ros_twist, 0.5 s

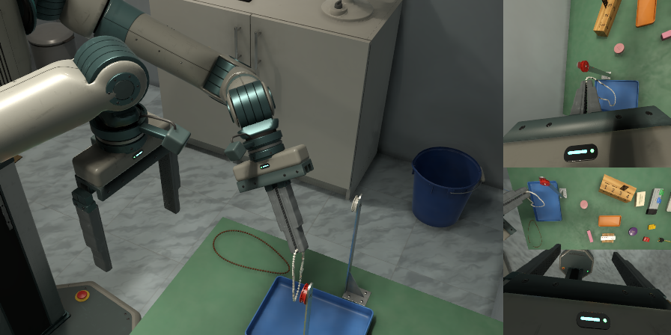R 634 -81 474, 0 0 -100, 0 -100 0, 128. L 761 155 317, 58 -25 -77, -80 -33 -49, 3. Camera 1110 -456 1083, -45 62 -64, 81 59 0

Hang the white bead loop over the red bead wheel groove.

right_twist: {linear: {x: 0.000, y: -0.002, z: 0.000}, angular: {x: 0.00, y: 0.00, z: 0.00}}
right_gripper: {position: 0.128}
left_twist: {linear: {x: 0.024, y: -0.097, z: -0.002}, angular: {x: 0.18, y: 0.08, z: -0.01}}
left_gripper: {position: 0.000}
